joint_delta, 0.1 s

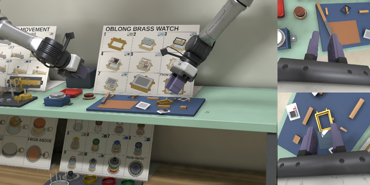R joints 65 32 -133 95 116 -24 85, 287 -126 917, -37 48 -79, 79 62 0, 29. L joints 16 53 -108 126 124 76 103, 180 184 993, 79 -21 -58, -26 -97 -1, 22. Torso joints 612. Base. Camera -1285 -562 1331, 91 33 -25, 33 -94 -5

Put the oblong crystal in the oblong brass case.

R482488529474455444495496 L500500500501500500499500 B500500500
